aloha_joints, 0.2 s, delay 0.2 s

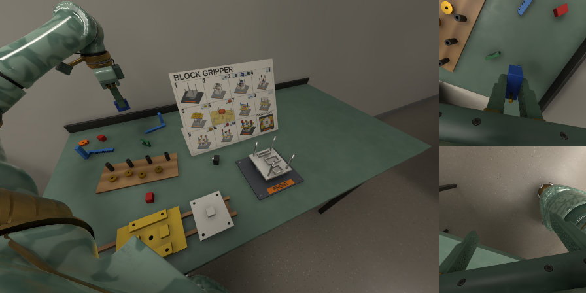R joints 113 78 -76 125 158 -138 15, 387 -350 198, 1 0 -100, -100 5 -1, 110. L joints 116 84 -85 86 141 -137 26, 434 574 181, 1 1 -100, 45 89 1, 19. Torso joints 230. Base. Head 29 46. Camera 185 39 444, 61 33 -72, 48 -88 0
[2.020, 1.474, -1.488, 1.496, 2.462, -2.387, 0.458, 0.17, 1.966, 1.362, -1.323, 2.189, 2.755, -2.400, 0.263, 1.00, 0.230, 0.000, 0.000, 0.000, 0.499, 0.799]

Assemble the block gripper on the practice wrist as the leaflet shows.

[2.045, 1.407, -1.462, 1.704, 2.630, -2.476, 0.313, 0.00, 1.961, 1.363, -1.322, 2.190, 2.750, -2.395, 0.259, 1.00, 0.231, 0.000, 0.000, 0.000, 0.498, 0.800]
